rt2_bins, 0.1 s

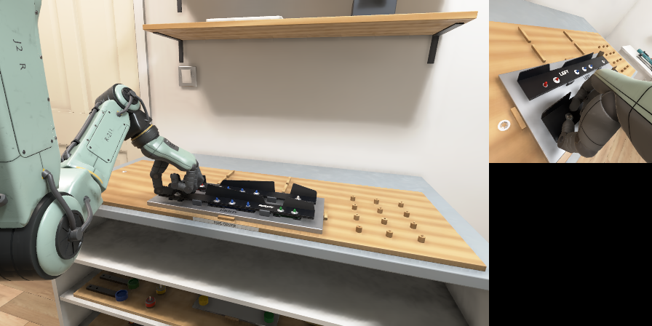R 432 146 34, 3 7 -100, 72 -70 -3, 12, tips 22 32 129, 24 74 131, 8 53 85, -13 49 75. Base. Camera -8 -375 312, 78 56 -27, 59 -81 3

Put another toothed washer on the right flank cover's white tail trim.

0 128 128 129 127 129 128 232 128 129 127 128 127 127 128 128 127 128 128 127 128 128 128
